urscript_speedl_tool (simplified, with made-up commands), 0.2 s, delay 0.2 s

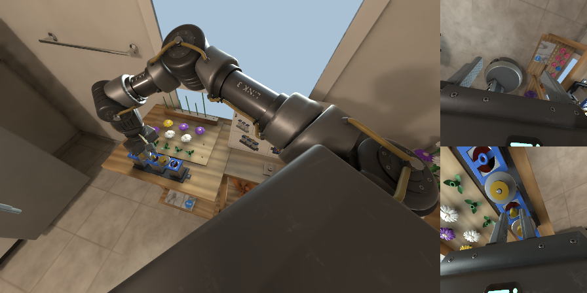R -290 522 339, 0 100 0, -53 0 -85, 22. L -606 448 40, 0 100 0, 24 0 97, 110. Base. Head -34 54. Camera 650, 0 81 59, 100 0 0

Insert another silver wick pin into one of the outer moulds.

right: speedl(in_tool([0.114, -0.153, -0.055, 0.00, 0.00, 0.00]), a=5)
right: rq_move(203)
left: speedl(in_tool([0.000, 0.000, 0.000, 0.00, 0.00, 0.00]), a=5)
left: rq_move(0)
set_base([0.000, 0.000, 0.00])
set_head([0.00, 0.00])
